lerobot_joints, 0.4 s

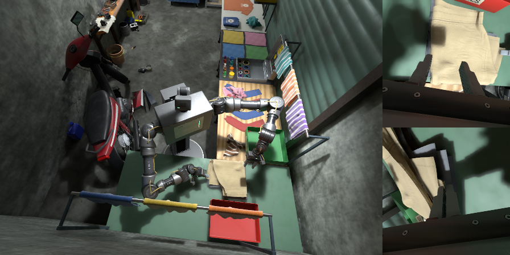R joints 66 25 -100 122 -30 -46 2, 419 29 846, 35 62 -71, -35 -61 -71, 3. L joints 112 61 -112 119 -56 5 -63, 508 310 1007, 27 -36 -89, -56 -81 16, 50. Torso joints 734. Base. Camera 673 -253 2278, -43 22 -88, 42 91 2
{"right_j1.pos": 65.6, "right_j2.pos": 24.6, "right_j3.pos": -100.1, "right_j4.pos": 121.7, "right_j5.pos": -30.2, "right_j6.pos": -46.0, "right_j7.pos": 2.4, "right_grip.pos": 3, "left_j1.pos": 112.2, "left_j2.pos": 61.5, "left_j3.pos": -112.3, "left_j4.pos": 118.9, "left_j5.pos": -55.8, "left_j6.pos": 5.5, "left_j7.pos": -63.4, "left_grip.pos": 46, "t1.pos": 733.9, "forward.pos": 0.0, "left.pos": 0.0, "turn_left.pos": 0.0}

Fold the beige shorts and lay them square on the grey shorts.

{"right_j1.pos": 66.0, "right_j2.pos": 25.8, "right_j3.pos": -99.7, "right_j4.pos": 120.6, "right_j5.pos": -30.1, "right_j6.pos": -43.9, "right_j7.pos": 1.4, "right_grip.pos": 2, "left_j1.pos": 112.2, "left_j2.pos": 61.4, "left_j3.pos": -112.3, "left_j4.pos": 118.8, "left_j5.pos": -55.8, "left_j6.pos": 5.5, "left_j7.pos": -63.4, "left_grip.pos": 46, "t1.pos": 733.8, "forward.pos": 0.0, "left.pos": 0.0, "turn_left.pos": 0.0}
